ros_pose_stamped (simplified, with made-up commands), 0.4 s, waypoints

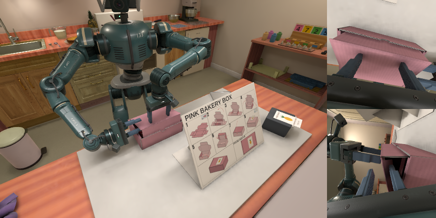R 493 -46 929, -21 98 1, 32 8 -94, 34. L 484 51 943, -7 -2 -100, 24 -97 1, 85. Base. Camera 1025 -99 1426, -75 24 -61, 31 95 -1
right_pose: {position: {x: 0.4928, y: -0.0463, z: 0.9294}, orientation: {x: -0.677, y: -0.189, z: -0.047, w: 0.709}}
right_gripper: {position: 0.0345}
left_pose: {position: {x: 0.4837, y: 0.0507, z: 0.9430}, orientation: {x: 0.992, y: 0.120, z: -0.038, w: 0.008}}
left_gripper: {position: 0.0848}
base: {forward: 0.0000, left: 0.0000, turn_left: 0.000}

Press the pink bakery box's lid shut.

right_pose: {position: {x: 0.5058, y: -0.1064, z: 0.9302}, orientation: {x: -0.676, y: -0.189, z: -0.047, w: 0.710}}
right_gripper: {position: 0.0344}
left_pose: {position: {x: 0.4840, y: 0.0505, z: 0.9377}, orientation: {x: 0.992, y: 0.120, z: -0.040, w: 0.005}}
base: {forward: -0.0001, left: -0.0002, turn_left: 0.000}
